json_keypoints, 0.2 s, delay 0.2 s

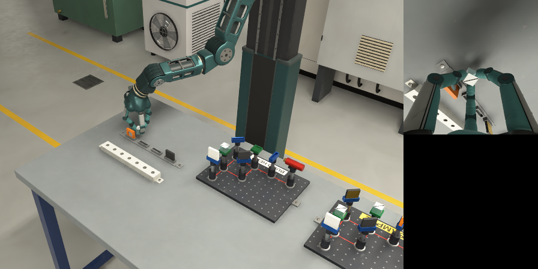R 476 -191 878, 0 0 -100, -52 85 0, 23, tips 0 -18 152, 18 11 152, -18 10 152. Base. Camera 1305 788 1768, -63 -51 -59, -64 77 2
{"arm": {"points": [476.3, -190.6, 998.4, 487.2, -209.1, 878.3, 464.6, -172.2, 878.4], "thumb": [0.0, -18.0, 151.9], "index": [18.2, 10.5, 152.4], "middle": [-18.0, 10.4, 152.2]}, "base": [0.0, 0.0, 0.000]}

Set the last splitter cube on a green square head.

{"arm": {"points": [472.2, -187.8, 1046.5, 478.7, -200.5, 926.5, 465.1, -175.6, 926.5], "thumb": [0.0, -13.0, 149.9], "index": [10.2, 6.1, 148.9], "middle": [-10.1, 6.0, 148.8]}}
